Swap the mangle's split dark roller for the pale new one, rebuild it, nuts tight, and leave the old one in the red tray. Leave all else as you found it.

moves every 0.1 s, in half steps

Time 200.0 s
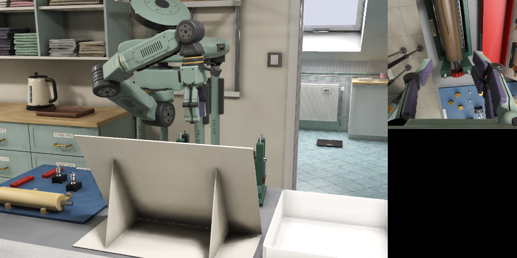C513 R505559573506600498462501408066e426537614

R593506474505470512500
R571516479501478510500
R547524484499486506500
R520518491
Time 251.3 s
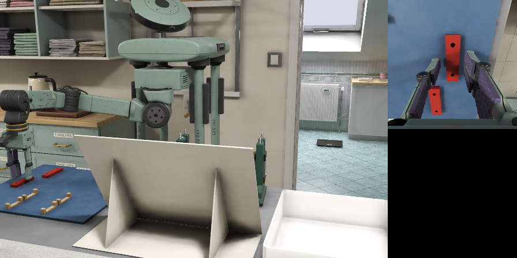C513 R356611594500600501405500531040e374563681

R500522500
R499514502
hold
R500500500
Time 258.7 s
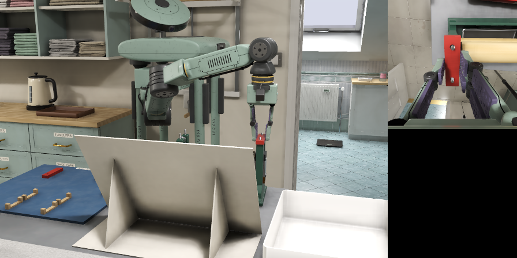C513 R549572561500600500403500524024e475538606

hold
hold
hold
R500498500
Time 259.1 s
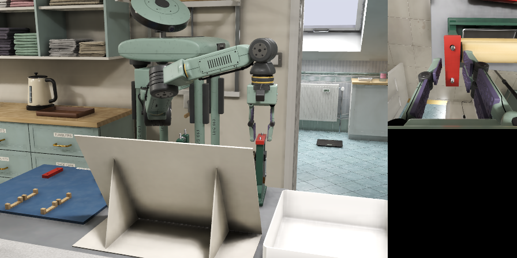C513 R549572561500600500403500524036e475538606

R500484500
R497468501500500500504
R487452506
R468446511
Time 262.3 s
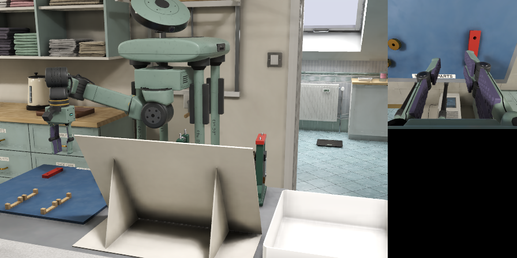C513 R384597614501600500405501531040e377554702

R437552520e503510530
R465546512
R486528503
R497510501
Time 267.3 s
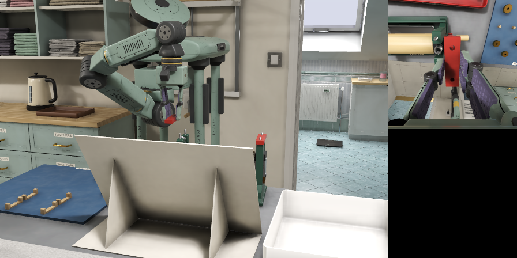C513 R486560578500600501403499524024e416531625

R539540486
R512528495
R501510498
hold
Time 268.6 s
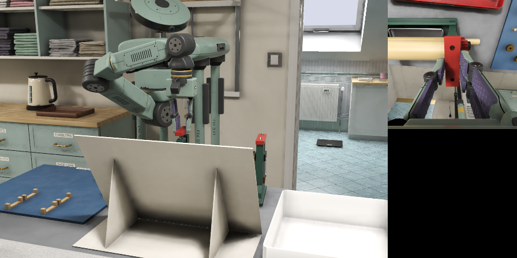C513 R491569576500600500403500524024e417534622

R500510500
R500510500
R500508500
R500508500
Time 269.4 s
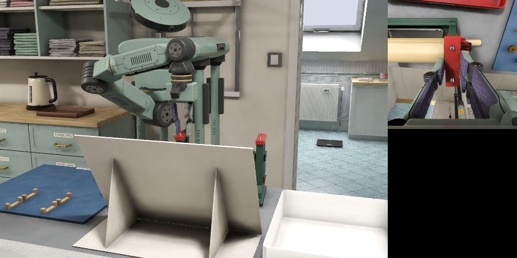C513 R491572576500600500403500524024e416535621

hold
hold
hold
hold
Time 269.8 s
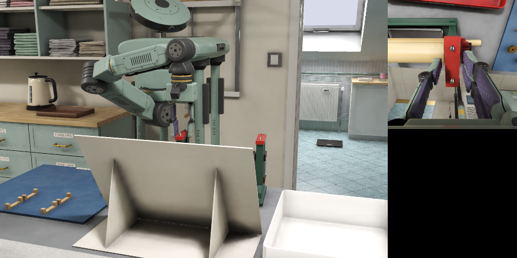C513 R491572576500600500403500524036e416535621

hold
R500490500
R500476500
R493458503500496500504
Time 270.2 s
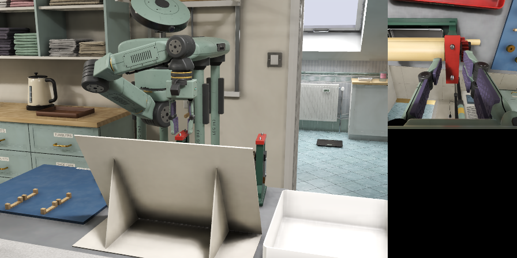C513 R490568576500600500403500524036e417534622

R482444508500492500500
R453448516500486500500
R415468529502478501500
R392500536502472501500e421534546
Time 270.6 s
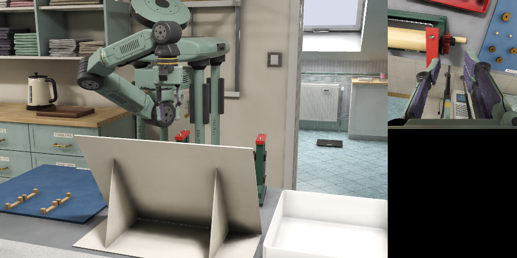C513 R477559580500600500401500511040e411532627

R385532536500470500500e410556549
R391556535500470500500e413548567
R398570535502470501500e422538580
R401576534502468501500e432532587
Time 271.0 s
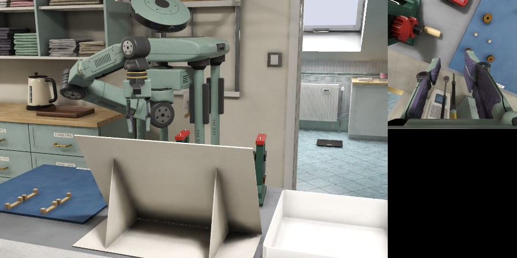C513 R453572588500600499401500487040e392543642

R404576532502470501500e441526591
R404576532502470501500e449532590
R403576533500470500500e459524597
R407578531500470500500e466532589
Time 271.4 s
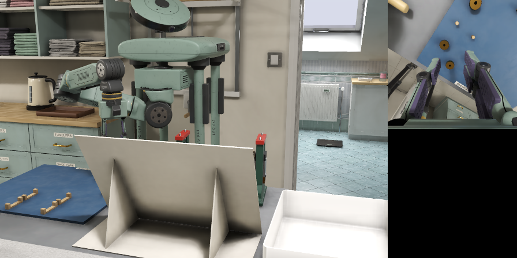C513 R432590595501600500406500465040e380549663

R413578529499470502500e476524583
R430576524500476500500e483522567
R456566516502484501500
R477546507501490503500
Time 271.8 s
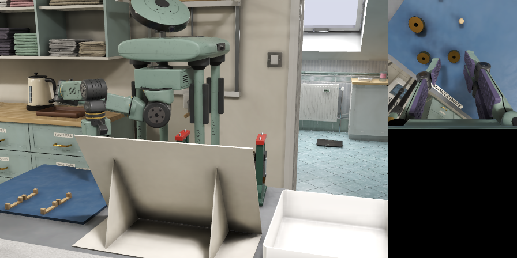C513 R419605599500600500414501450040e375556677

R492520502499496502500
R500504500
hold
hold
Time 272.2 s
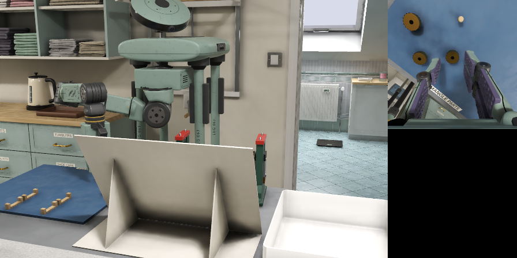C513 R418607599500600500414500449040e375558678

R500526500
R500548500
R501540498
R501516498
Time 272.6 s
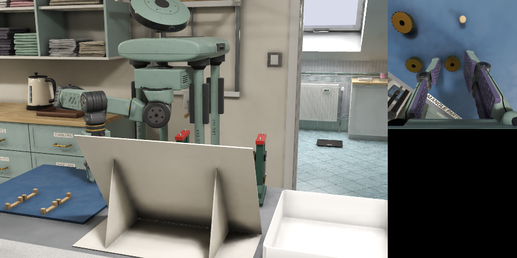C513 R418614599500600500414500449040e374561678

R500504500
hold
R500500500500500500483
hold
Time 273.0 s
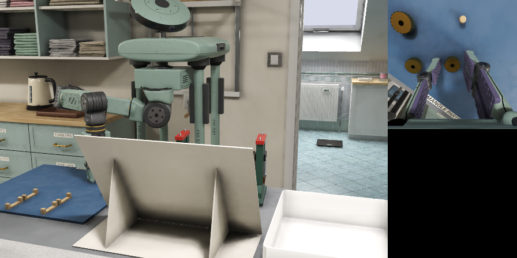C513 R418614599500600500414500449036e374561678

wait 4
R500500500500500500497
R500500500500500500497
R500500500500500500497
R500500500500500500497
R500500500500500500497
hold
hold
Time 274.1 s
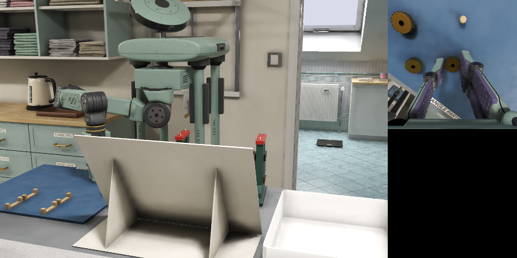C513 R418614599500600500414500449025e374561678

R505468499500492500500
R515436495500482500500
R538416488500460500500
R559410479500440500500
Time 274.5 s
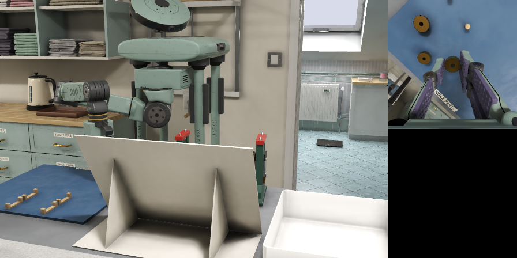C513 R423602598500600500424500436025e376556674

R575414472500432500500
R586420469502430501500
R591424468502428501500
R592422466500428500500
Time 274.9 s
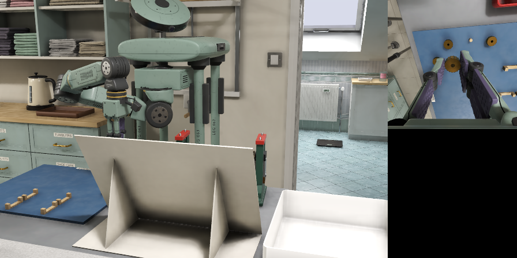C513 R441584591500600500467500406025e383549655

R589424467500430500500
R588426469501430498500
R594426467500428500500
R595434466500430500500
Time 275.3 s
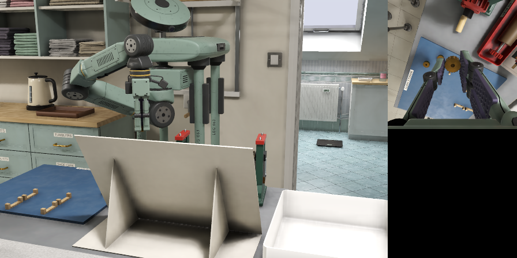C513 R461567584500600500522500402025e397542636

R600448464500430500500
R610464460498428499500
R613484458498430499500
R615496459500430500500e599496435
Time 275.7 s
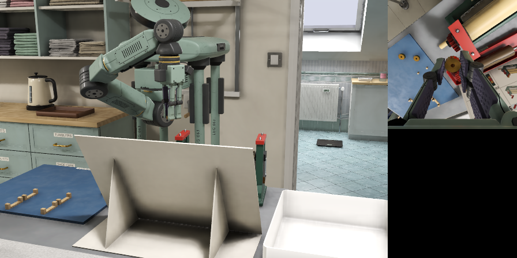C513 R482558577500600500564500423025e417539618

R615502459500430500500e602496446
R615502459498430499500e605498453
R613504458497430498500e607500461
R617504456497428498500e616498469
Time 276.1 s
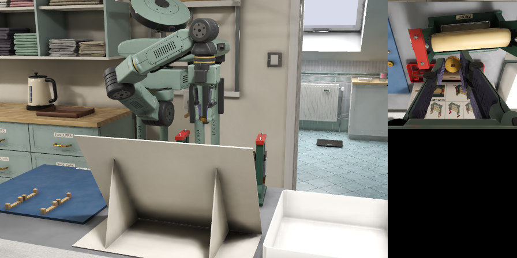C513 R511558567500600501597500474025e442538608

R616504457498430499500e622498479
R615504459498430499500e627498490
R611510459497432498500
R601516460496438500500
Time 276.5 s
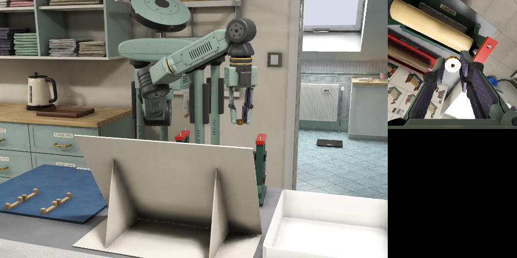C513 R536559559500600502596500527025e470538605

R574530470496458500500
R546538481497478498500
R519526488498490499500
R503510495
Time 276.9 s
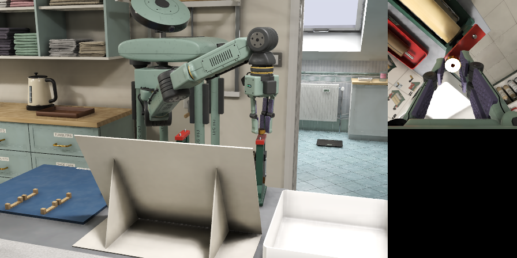C513 R547565555500600501588500548025e484541606

hold
hold
hold
hold
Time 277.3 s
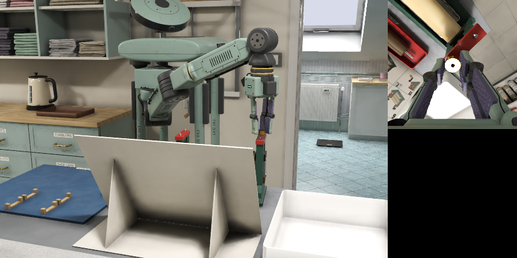C513 R547565555500600500588500548025e483541606

R499502497
R499504497
R498506499
R498508499
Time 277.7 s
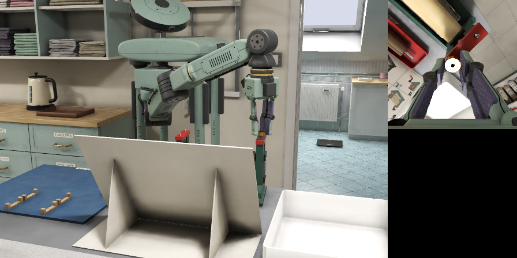C513 R547566554500600500588500548025e483542606

R500508500
R500508500500508500500
R500506500500548500500
R500502500500590500500
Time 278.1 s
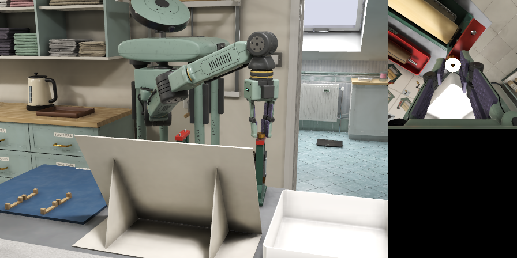C513 R547568554500600500597500525025e482542605

R500502500500606500500
R500502500500610500500
R501502498500614500500
R501502498500610500500
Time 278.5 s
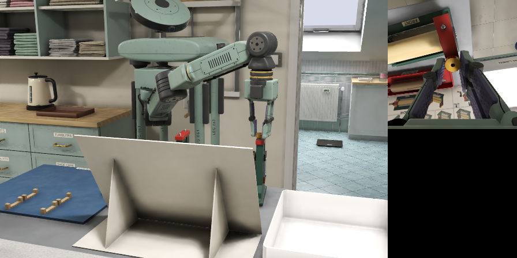C513 R547568555500600500583500444025e481541605

R501502498500610500500
R499502497500612500500
R499502497499610502500
R499502497499610502500
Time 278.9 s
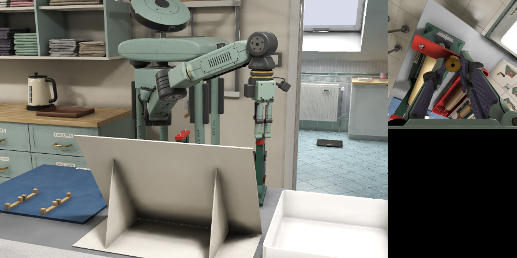C513 R547568555500600500513500401025e481540606

R499502497500606500500
R499502497500608500500
R499502497500608500500
R499502497500606500500
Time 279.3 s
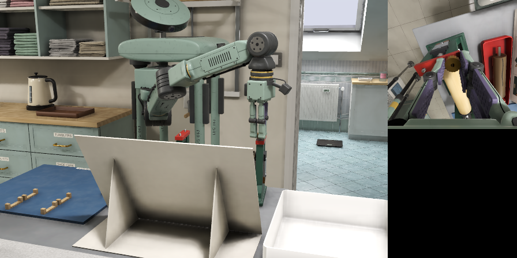C513 R547568555500600500437500423025e481539606

R499502497500608500500
R497502498499608502500
R497502498499608502500
R497502498500606500500
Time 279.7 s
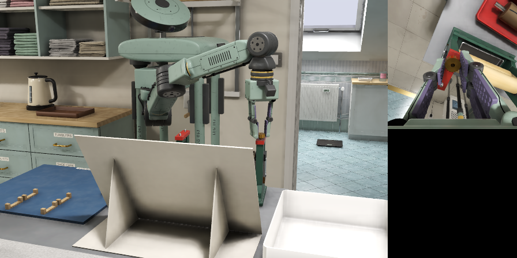C513 R547568555500600500400500493025e481538607

R498502499500606500500
R498502499500608500500
R498502499500608500500
R498502499502608501500
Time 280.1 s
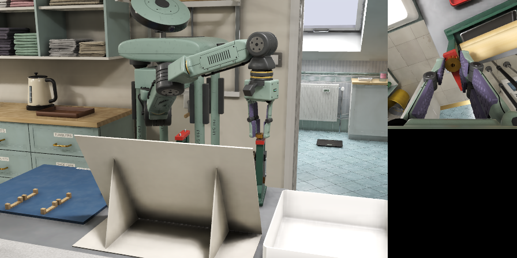C513 R547568554501600500428501569025e480536608

R498502499502608501500
R497502501500606500500
R497502501500608500500
R498502499502600501500
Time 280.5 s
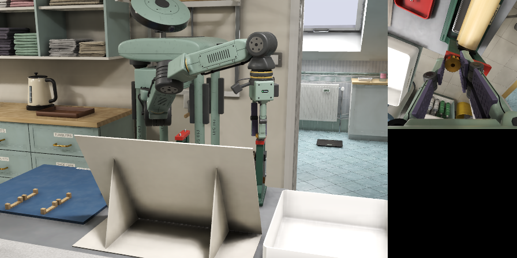C513 R547568554501600500500500600025e480534609

R498502499502562501500
hold
hold
hold
R500502500499500502509
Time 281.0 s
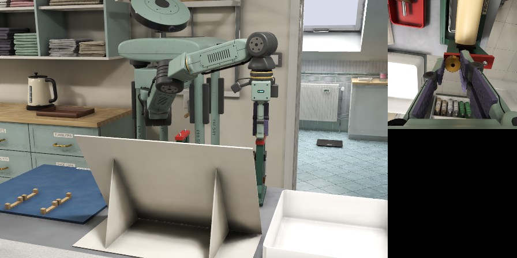C513 R547568554501600500518500598025e480534609

hold
hold
hold
hold
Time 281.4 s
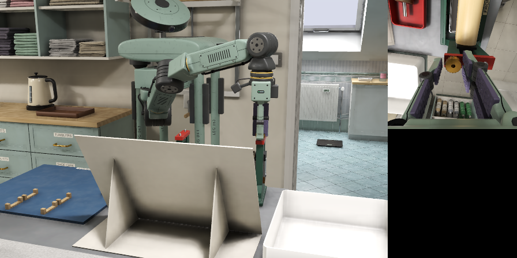C513 R547568554500600500518500598034e480534609

hold
R500500500500474500500
R500500500500430500500
R500500500500398500500
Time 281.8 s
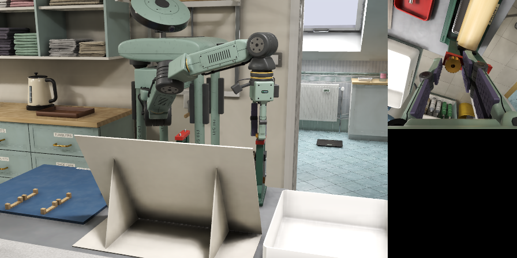C513 R547568554500600500483500598034e480534609

R500500500500388500500
R500500500500390500500
R500500500500390500500
R500500500500390500500
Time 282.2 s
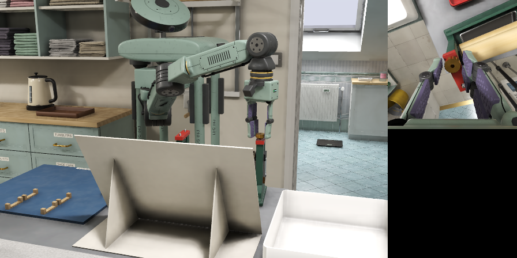C513 R547568554500600500415500552034e480536608

R500500500500390500500
R500500500500386500500
R500500500499390502500
R500500500500390500500
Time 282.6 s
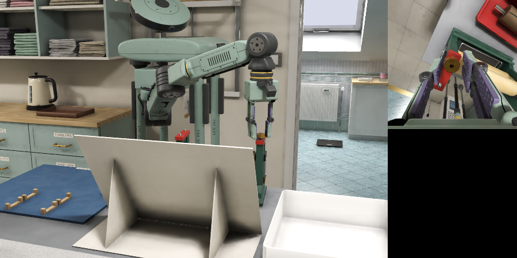C513 R547568554500600500405500470034e480538607

R500500500500388500500
R500500500500388500500
R499500502500390500500
R500500500500388500500
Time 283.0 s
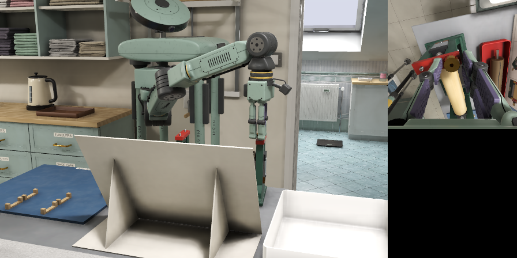C513 R547568554500600500451500413034e480540606

R500500500500388500500
R500500500500388500500
R500500500500388500500
R502500501500390500500
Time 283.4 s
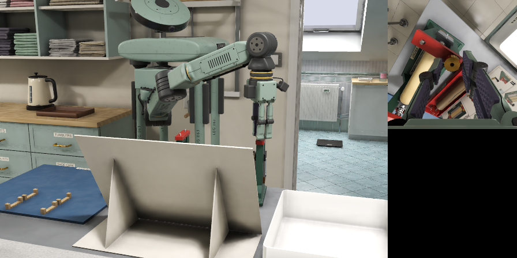C513 R547568554500600500543500410034e481541606

R500500500499390502500
R500500500500386500500
R500500500500386500500
R500502500500388500500
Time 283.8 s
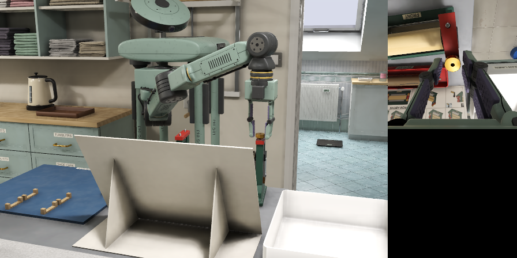C513 R547568554500600500596500474034e481542605

R500500500500388500500
R500500500500414500489
R500500500500460500500
hold
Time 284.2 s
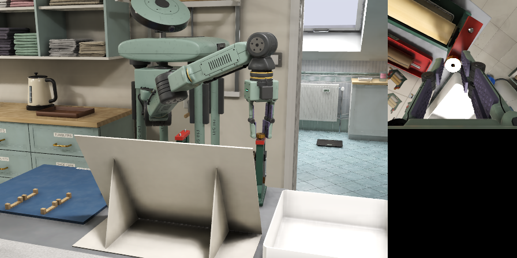C513 R547568554500600500597500524026e481543605

hold
R498500499500500500496
hold
R498500499500526500500
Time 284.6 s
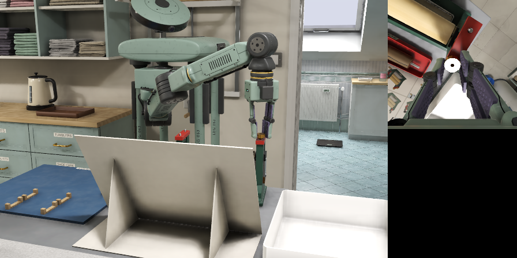C513 R547568554500600500598500521025e481543605

R498500499500572500500
R498500499499602502500
R498500499499612502500
R498500499500614500500
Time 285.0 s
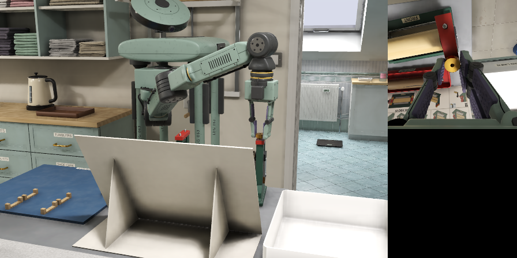C513 R547568554500600500585500448025e481542605

R498500499500612500500
R498500499500610500500
R500500500500610500500
R500500500500612500500
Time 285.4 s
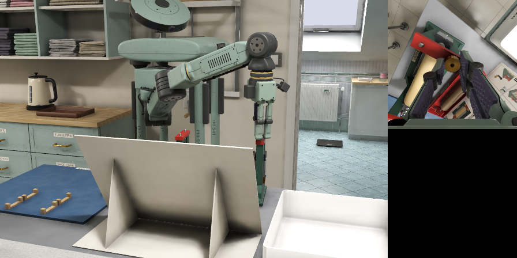C513 R547568554500600500517500401025e481541606

R498500499500614500500
R498500499500610500500
R498500499500614500500
R498500499500612500500
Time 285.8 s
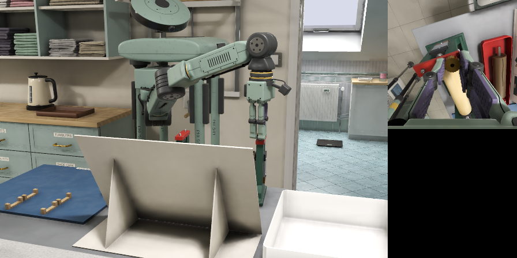C513 R547568555500600500437500422025e480539606

R499500497500610500500
R499500497500612500500
R499500497500612500500
R499500497500612500500
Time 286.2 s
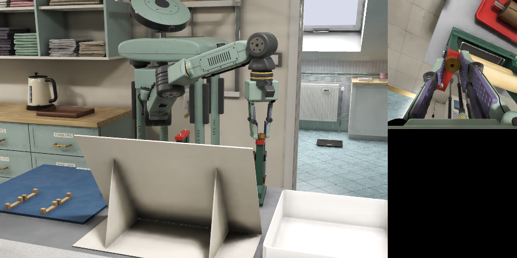C513 R547568555500600500400500497025e480538607

R499500497500612500500
R498500499500612500500
R498500499500612500500
R498500499500612500500
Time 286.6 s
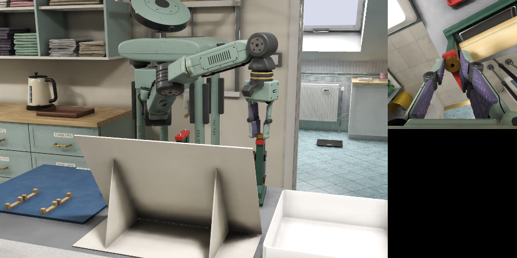C513 R547568555500600500424500565025e480536608

R498500499500614500500
R498500499500612500500
R498500499500612500500
R498500499500586500500
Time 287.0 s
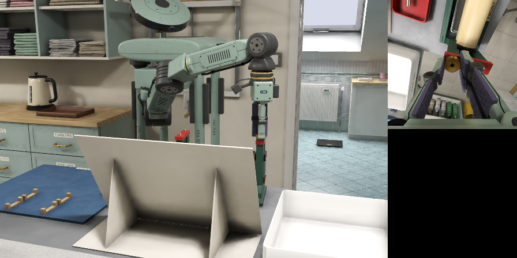C513 R547568555500600500508500600025e480534609

R498500499500540500500
hold
hold
R498500499500498500510
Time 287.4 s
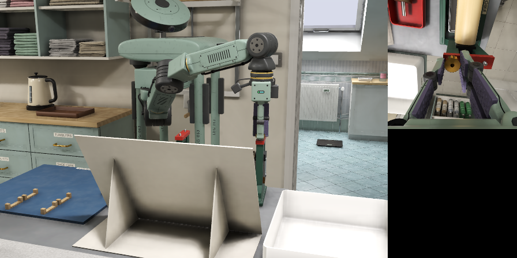C513 R547568554500600500518500598025e480534609

R498500499500498500509
hold
hold
R500500500500492500500
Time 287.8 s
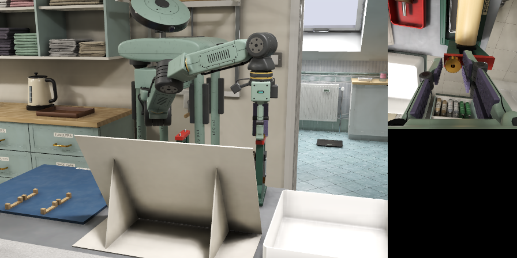C513 R547568554500600500517500599034e480534609

R500500500500452500500
R500500500500410500500
R502500501500394500500
R500500500499390502500
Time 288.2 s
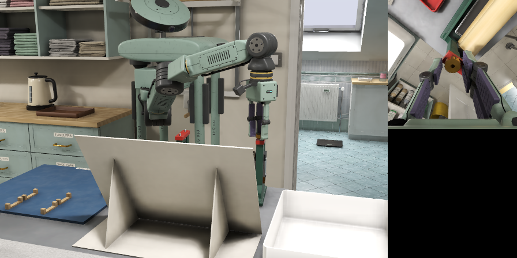C513 R547568554500600500462500592034e480535608

R500500500500390500500
R500502500500390500500
R500500500500388500500
R500500500500388500500
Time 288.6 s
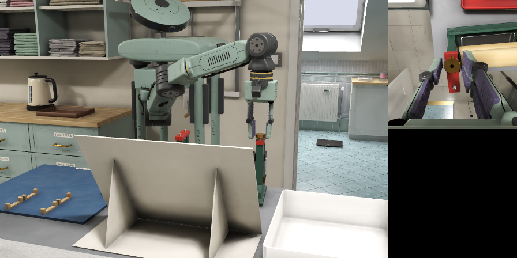C513 R547568554500600500402500522034e480537607

R502500501500388500500
R500500500500390500500
R500500500500388500500
R500500500500388500500
